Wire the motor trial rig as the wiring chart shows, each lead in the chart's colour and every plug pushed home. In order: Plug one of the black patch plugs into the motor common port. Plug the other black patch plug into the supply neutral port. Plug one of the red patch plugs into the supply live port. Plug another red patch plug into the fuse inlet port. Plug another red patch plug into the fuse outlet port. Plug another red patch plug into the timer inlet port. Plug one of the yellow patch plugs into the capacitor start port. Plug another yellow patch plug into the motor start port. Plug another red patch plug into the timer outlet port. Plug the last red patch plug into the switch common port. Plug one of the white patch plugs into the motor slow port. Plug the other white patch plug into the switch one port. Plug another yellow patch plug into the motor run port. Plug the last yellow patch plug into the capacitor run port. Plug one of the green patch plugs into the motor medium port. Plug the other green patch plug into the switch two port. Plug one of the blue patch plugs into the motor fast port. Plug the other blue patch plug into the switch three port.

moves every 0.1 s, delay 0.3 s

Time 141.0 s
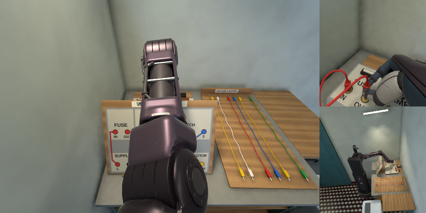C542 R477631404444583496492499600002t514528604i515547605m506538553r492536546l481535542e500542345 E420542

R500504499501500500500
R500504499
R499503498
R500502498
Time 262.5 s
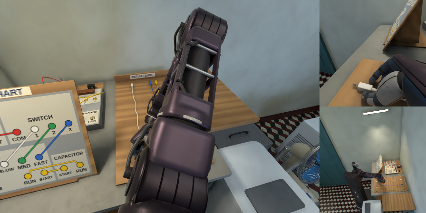C542 R485616311515572432402500478008t513525604i513553606m506537562r491534556l482533550e522525337 E420542

Rt500503500i501494500
Rt500502500i501496499
Rt500507498i501491497m500500498r500500499l500500499
Rt501513495i502486494m500500497r500500497l501500498
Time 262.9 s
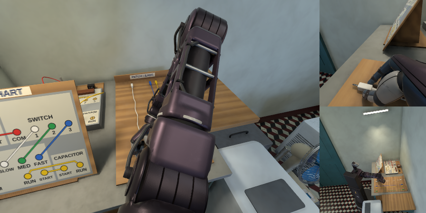C542 R485616311515572432402500478004t513527604i513549606m506537562r491534556l482533550e522525337 E420542

Rt501515495i502486494
Rt502516494i503485494m500500497l501501498
Rt502516495m500500497r500500498l501500498
Rr500500498
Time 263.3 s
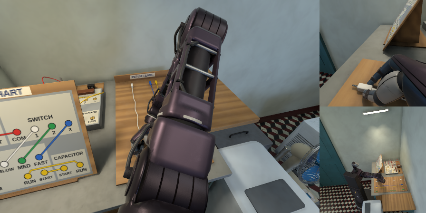C542 R485616311515572432402500478002t513528604i513547605m506537560r492534553l482533548e522525337 E420542

Rm500500497r500500498l500500498
hold
Rm500500498r500500498l500500498
R499499499t503514495m500500498r500500498l500500498
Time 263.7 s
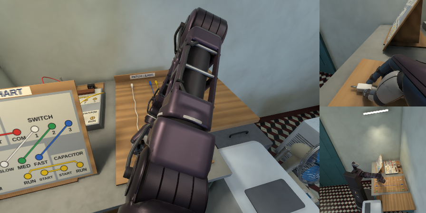C542 R485616311515572432402500478001t512529604i516547606m506537557r492534551l483533546e522525337 E420542

R500494499
R499487500500500501500
R498478503502499505500t504515495m500501498r500501498l500501499e510487490
R496470507504498510500
R495465511505496515500
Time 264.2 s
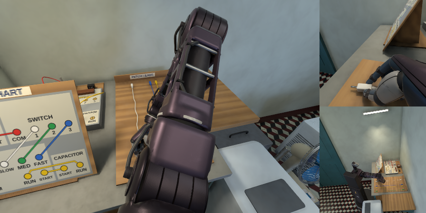C542 R485615311515572432402500478001t512529604i516547606m506537554r492534549l482533544e523523335 E420542

R493463514506495517500
R490466516507496518500
R487469516507496518500
R484473518507496517500t504515495i500484493r500501500l500501500
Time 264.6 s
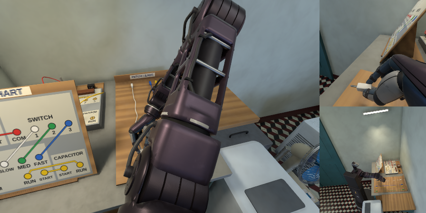C542 R483603315506578437404486474002t513529604i516548606m506538552r492535547l482534543e529516329 E420542

R482476520508497517500
R480479521509497517500
R479480521509497517500i503485494r499501499
R477481522509497517500
